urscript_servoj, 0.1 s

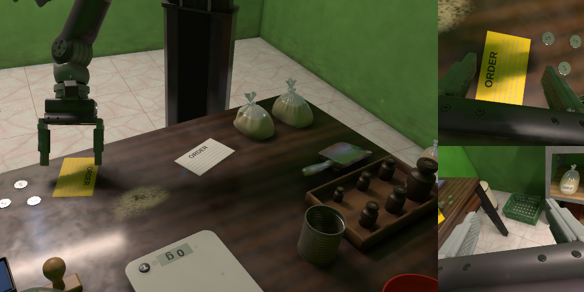R joints 91 34 61 122 -69 -79 148, 262 -342 224, 91 -18 -37, -23 -97 -8, 94. L joints -28 90 0 57 102 -30 122, 624 15 41, 56 25 -79, 42 -91 1, 94. Torso joints 788. Camera 1174 483 568, -79 -23 -58, -32 95 6
servoj([1.5920, 0.5946, 1.0576, 2.1275, -1.2069, -1.3725, 2.5877]) # right
rq_move(0) # right
servoj([-0.4836, 1.5742, -0.0083, 1.0021, 1.7864, -0.5207, 2.1304]) # left
rq_move(0) # left
set_torso([0.788])

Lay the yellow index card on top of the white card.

servoj([1.5905, 0.5946, 1.0576, 2.1275, -1.2059, -1.3733, 2.5878]) # right
servoj([-0.4814, 1.5732, -0.0065, 1.0031, 1.7787, -0.5209, 2.1353]) # left
